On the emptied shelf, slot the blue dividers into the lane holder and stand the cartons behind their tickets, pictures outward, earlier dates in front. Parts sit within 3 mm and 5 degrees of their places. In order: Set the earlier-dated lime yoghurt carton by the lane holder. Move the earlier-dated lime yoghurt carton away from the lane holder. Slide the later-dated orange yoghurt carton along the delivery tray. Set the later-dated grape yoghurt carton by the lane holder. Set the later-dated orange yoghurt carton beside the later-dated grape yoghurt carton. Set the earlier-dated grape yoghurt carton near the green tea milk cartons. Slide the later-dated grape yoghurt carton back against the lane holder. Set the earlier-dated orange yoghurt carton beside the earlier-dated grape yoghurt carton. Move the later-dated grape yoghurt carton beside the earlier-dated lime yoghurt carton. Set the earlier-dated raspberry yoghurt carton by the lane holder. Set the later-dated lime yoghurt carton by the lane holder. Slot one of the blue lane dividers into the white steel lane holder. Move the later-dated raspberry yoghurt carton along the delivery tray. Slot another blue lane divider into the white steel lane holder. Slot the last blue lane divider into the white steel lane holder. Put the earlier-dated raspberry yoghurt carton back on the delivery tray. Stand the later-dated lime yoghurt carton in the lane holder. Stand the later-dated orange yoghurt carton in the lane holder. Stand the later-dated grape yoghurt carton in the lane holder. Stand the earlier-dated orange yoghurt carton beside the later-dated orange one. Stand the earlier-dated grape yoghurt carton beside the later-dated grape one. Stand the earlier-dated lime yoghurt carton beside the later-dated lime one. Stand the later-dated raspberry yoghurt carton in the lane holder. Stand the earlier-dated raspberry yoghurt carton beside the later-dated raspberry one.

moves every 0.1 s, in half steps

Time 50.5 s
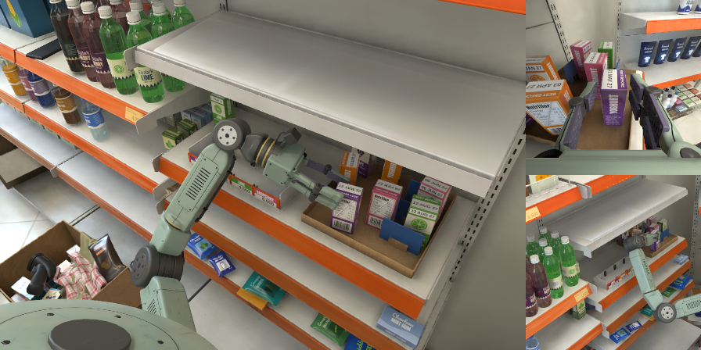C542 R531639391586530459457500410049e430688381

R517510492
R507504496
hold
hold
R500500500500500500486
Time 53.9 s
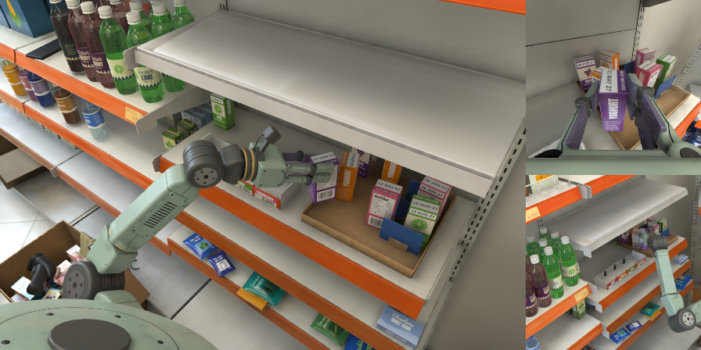C542 R522631404592527530531500405037e402675364

R494500533500462500500
R497500534500462500500
R503500538500462498500
R509500539500462498500
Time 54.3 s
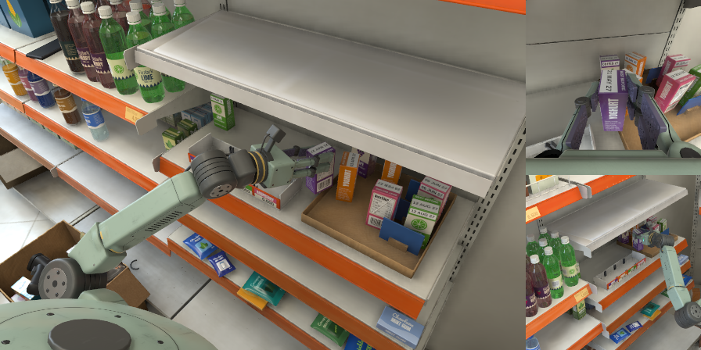C542 R522632411581527553555499416037e398663357

R511502540500462500500
R511504538500462500500
R506506541500460500500
R502508542500460500500
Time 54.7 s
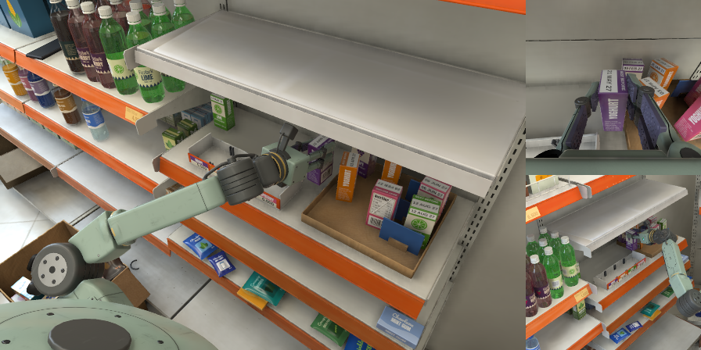C542 R524633420563527572575500434037e401649356

R492510539500462502500e534470519
R482512537500462502500e534494529
R473516534498462501500e531506533
R470518530498464500500e530510530
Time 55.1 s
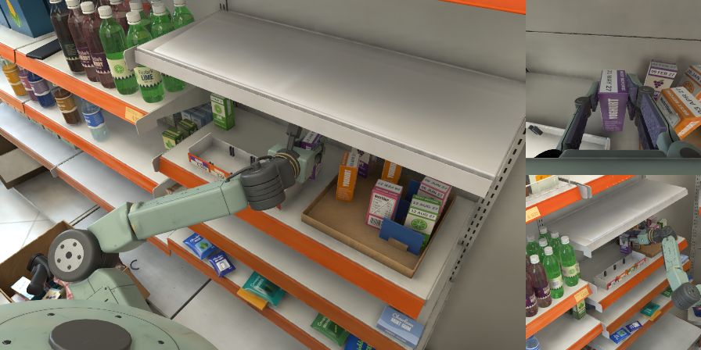C542 R520636427542528586590500456037e408646360

R472522522498470500500e519506521
R478524515498478501500
R486520507
R493516502500496500500
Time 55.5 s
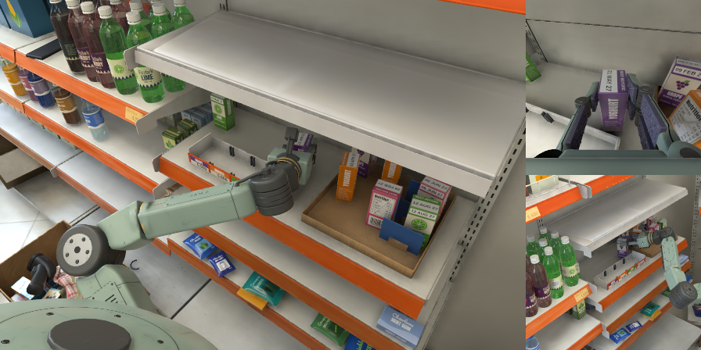C542 R516640430531530591595500468037e411646363

R498512501
hold
hold
R500502500500500500509
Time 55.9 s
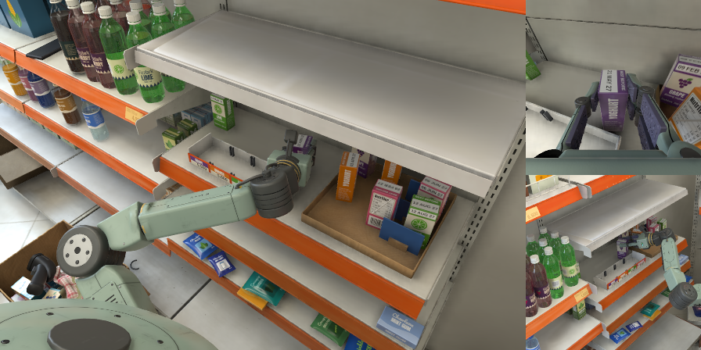C542 R516641430530529591595500468037e411647363

hold
hold
hold
R498494491
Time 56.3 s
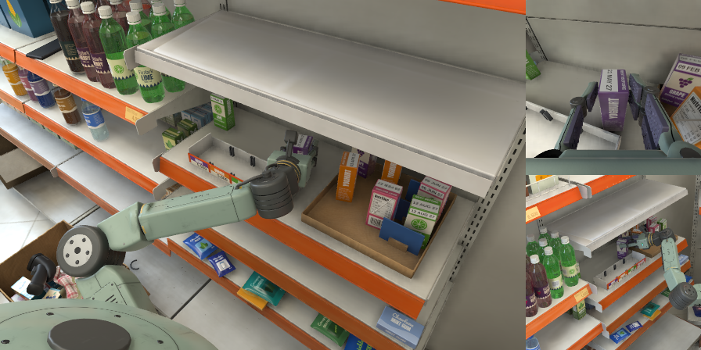C542 R516641430530529591595500468046e411647363

R492484473
R487474455
R484470442
R496470433500500500503e501490494
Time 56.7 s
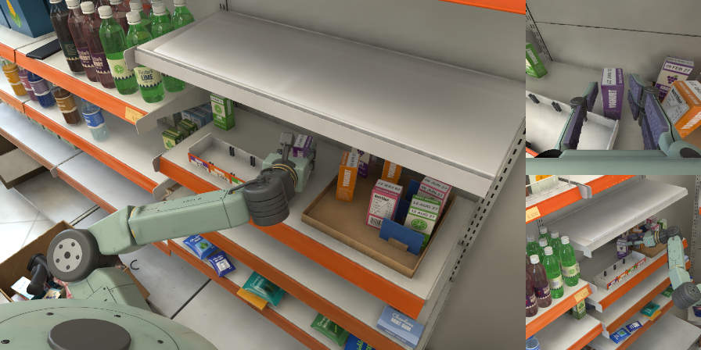C542 R513636420530529591595500468046e408645360

R513472425500498502503e521492514
R539478421e553490536
R563484423e577476544
R579492433e588460537
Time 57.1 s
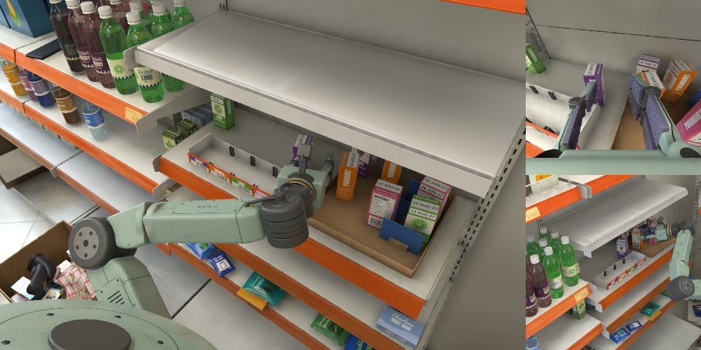C542 R522632405530529591595500469049e417642366

R580500446e586458528
R570506466e580482533
R551512492500502500500e560508534
R531514508
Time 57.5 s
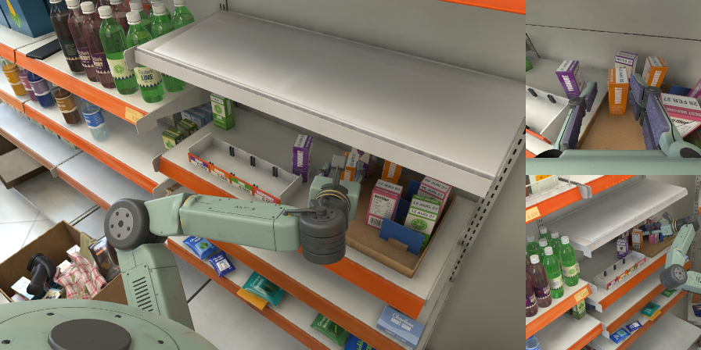C542 R535633400530529591595501469049e433638372

R515508506
hold
hold
hold
R506508516
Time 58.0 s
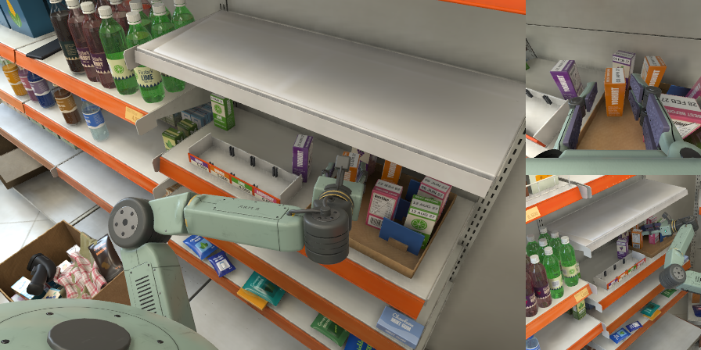C542 R536634400530529591595501468049e434639373

R514518533
R520526544
R517526546
R512522536
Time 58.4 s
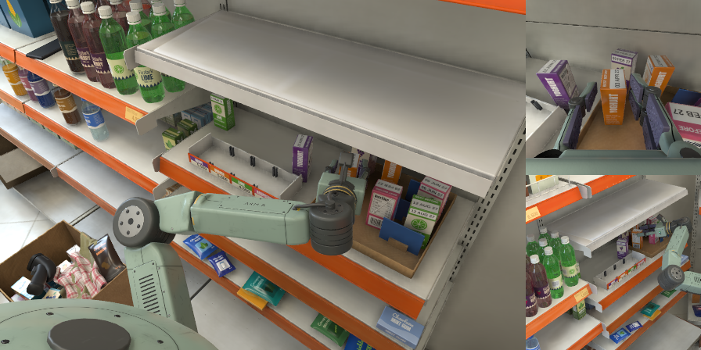C542 R539638408530530591595501468049e436641375

R507512522
R504506509
R501502502
hold
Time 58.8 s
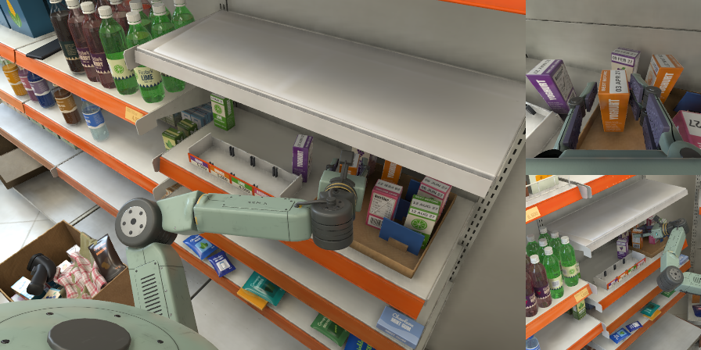C542 R540640411530529591595501468049e436643375

R500498498500500498486
R500500500
hold
hold
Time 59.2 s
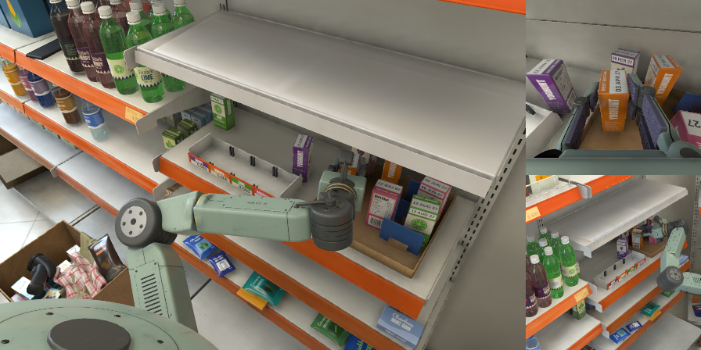C542 R540640411530529591595500468038e436643375

R500498500
R500492500
R500482502500502500500
R499472506500506500500
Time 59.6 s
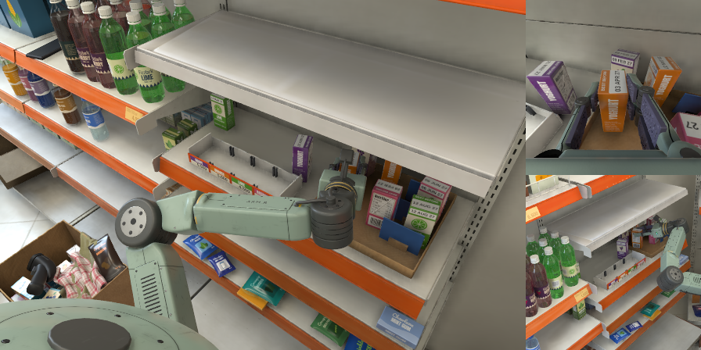C542 R540639411531529591595500468037e436642375

R499470514500510500500
R498472518502512500500
R498480518502512499500
R497486512
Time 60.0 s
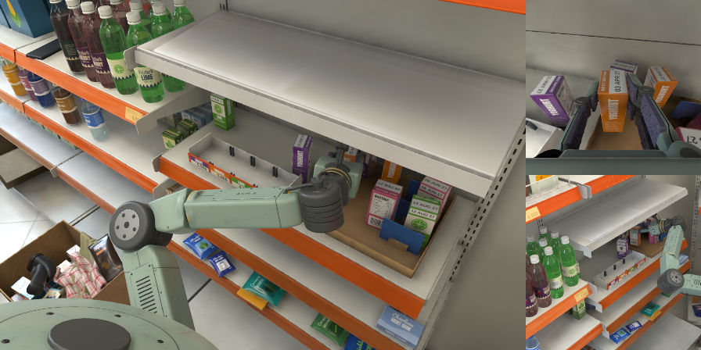C542 R540634414537529588592500461037e432644375

hold
hold
hold
R495498513502508500500
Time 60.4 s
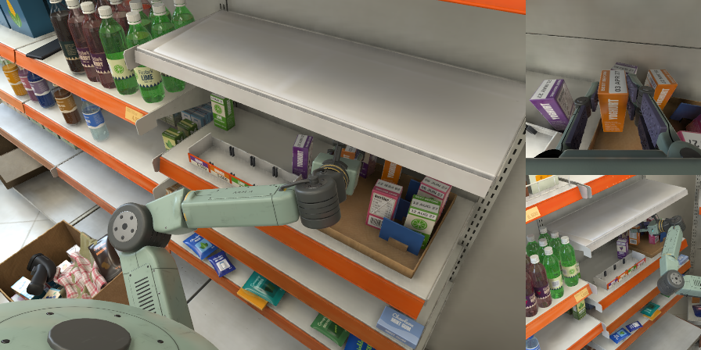C542 R540633415539528588592500460037e432645375

R489496528502516500500
R481494549500526500500
R479490559500534500500
R475490568502536499500
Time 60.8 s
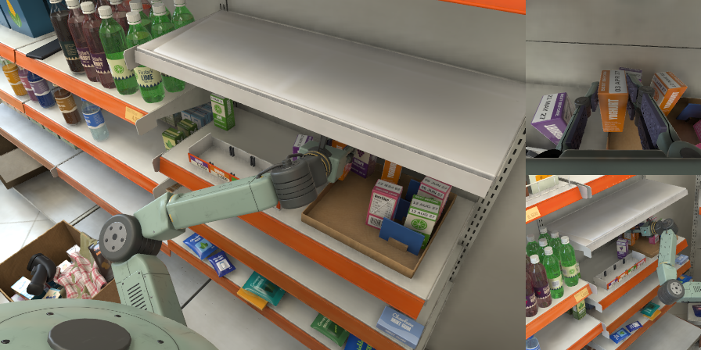C542 R537632423553529580584500445037e423655375

R473492567503538497500
R471494567503538497500
R469494566502538499500
R465496563502538499500
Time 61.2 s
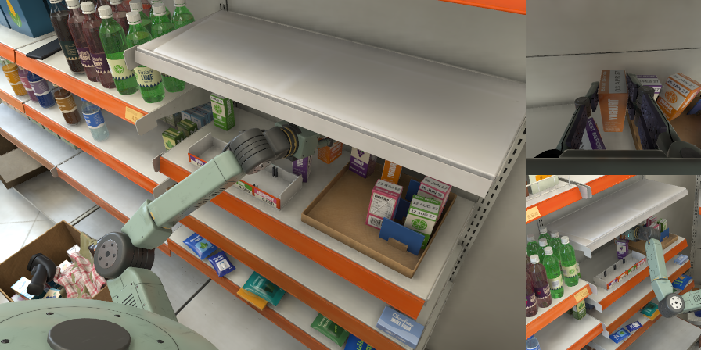C542 R531631437572527564566500425037e418668375

R461496558500538498500
R454498552500536500500
R451500545502536500500
R446506542501538502500
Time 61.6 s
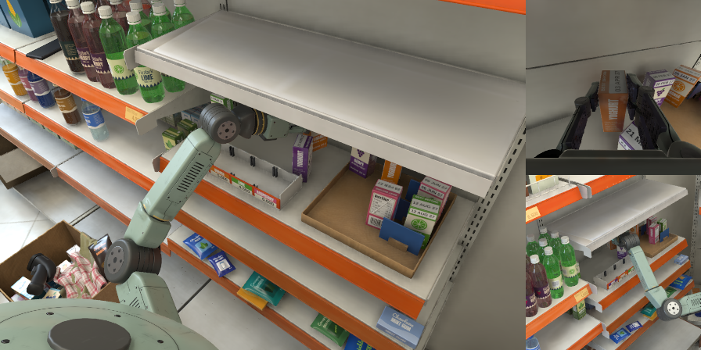C542 R522630448587527542544499410037e420675377

R441516537501538502500
R442524525501536502500
R448534520501532502500
R460534513500524502500
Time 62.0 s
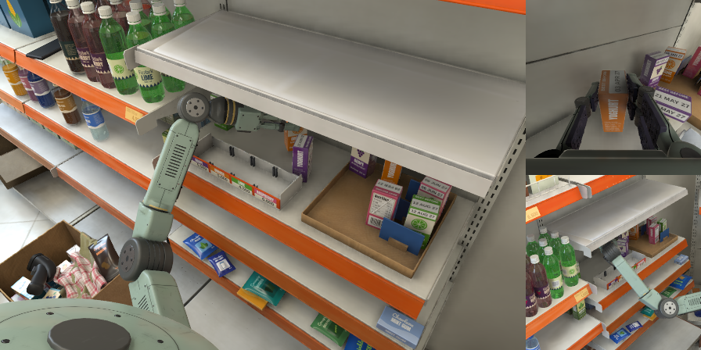C542 R510635454594528519519500402037e426677380

R473530508500516502500
R487524503501508502500
R496518501
R500510500
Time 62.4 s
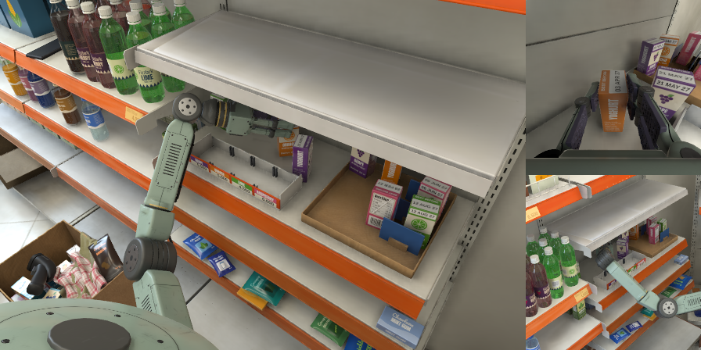C542 R506641455595529511512501401037e427679380

hold
R500500500
hold
R500502500498500501508
hold
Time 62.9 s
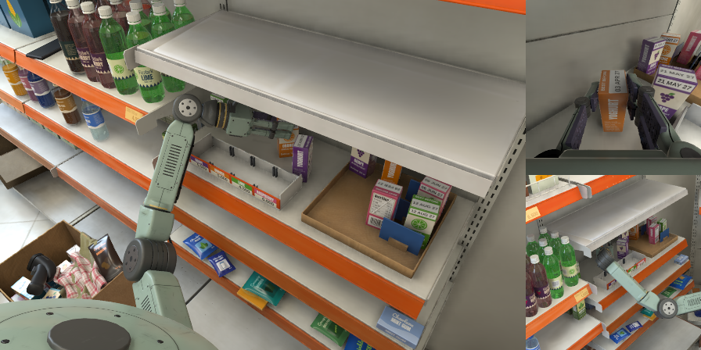C542 R506641455595529511512500401040e427679380

hold
R500500500
R496498499
R482490498
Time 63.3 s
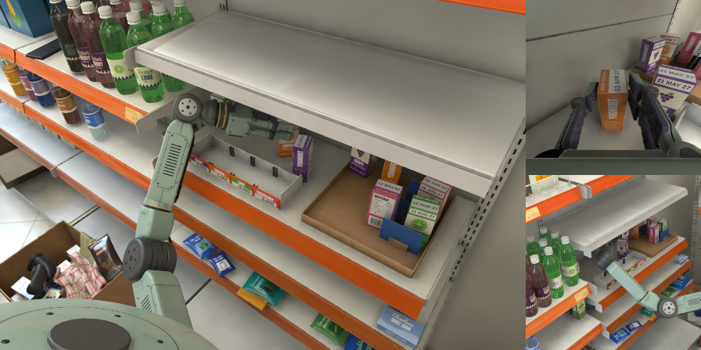C542 R506641455595530511512499401045e427679380

R464480495
R454474495
R456472493500498498517
R472474489500494498500
